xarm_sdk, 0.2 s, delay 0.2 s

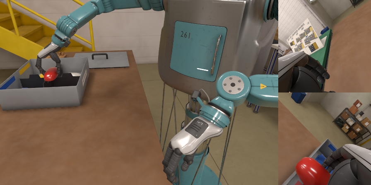R 456 -525 167, 0 0 -100, 82 -57 0, 43, tips 15 16 124, 21 75 125, 4 74 125. L 472 190 132, 14 -2 -99, -98 14 -14, 30, tips 15 -24 124, 21 -69 125, 4 -69 125. Base. Camera 758 344 510, -62 -62 -48, -70 71 0
right.set_servo_cartesian([456.4, -525.3, 167.4, -180.0, 0.3, 54.9])
right.set_gripper_position(383)
right.move_thumb(15.0, 16.0, 124.3)
right.move_index(20.7, 74.5, 125.3)
right.move_middle(4.0, 74.1, 124.9)
left.set_servo_cartesian([471.9, 190.5, 132.3, -171.7, 0.2, -98.0])
left.set_gripper_position(263)
left.move_thumb(15.4, -24.2, 124.1)
left.move_index(20.9, -68.8, 125.4)
left.move_middle(4.0, -68.9, 125.1)
base.move(0.0, 0.0, 0.0)

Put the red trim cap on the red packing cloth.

right.set_servo_cartesian([403.7, -560.4, 160.3, -179.8, 0.4, 54.9])
right.set_gripper_position(253)
right.move_thumb(16.0, 32.6, 121.4)
right.move_index(20.3, 63.6, 123.4)
right.move_middle(4.2, 67.4, 123.1)
left.set_servo_cartesian([471.9, 190.6, 132.5, -171.7, 0.2, -98.0])
left.set_gripper_position(265)
left.move_thumb(15.3, -24.1, 124.1)
left.move_index(21.1, -68.9, 125.0)
left.move_middle(4.0, -69.6, 125.2)
base.move(0.1, 0.1, 0.0)
